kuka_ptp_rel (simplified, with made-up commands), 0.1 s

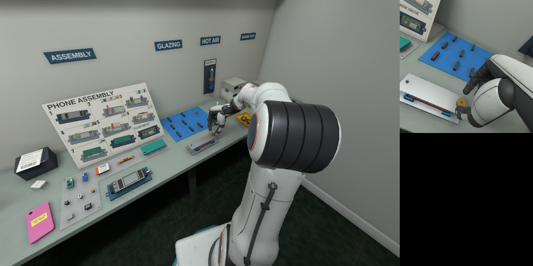R joints 28 8 104 24 63 -78, 594 -122 68, -6 20 -98, 96 26 -1, 17, tips 21 39 177, 22 94 178, 9 62 105, -14 57 94, -30 55 84. Torso joints 329. Camera 22 131 581, 73 -22 -65, -29 -96 0

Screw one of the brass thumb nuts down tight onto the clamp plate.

PTP_REL {A1 -0.06, A2 0.00, A3 0.14, A4 0.11, A5 -0.17, A6 -0.01}
GRIP(16.9)
